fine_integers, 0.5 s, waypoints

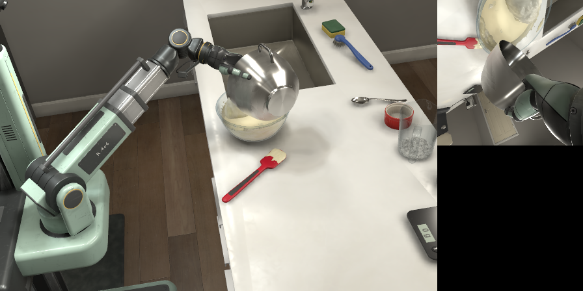R 623 161 299, 50 -86 8, 73 37 -57, 1, tips 16 44 123, 21 56 125, 5 63 125, -12 69 119. Camera 452 -1147 1150, 4 77 -64, 99 -12 -9
62251,16108,29901,3594,16016,-13041,56,1556,4404,12300,2051,5638,12486,503,6283,12531,-1173,6865,11945

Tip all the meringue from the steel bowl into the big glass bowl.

61998,16710,30042,3556,15386,-13224,0,2260,7347,10620,1987,4855,12110,436,5143,12111,-1172,5891,11596
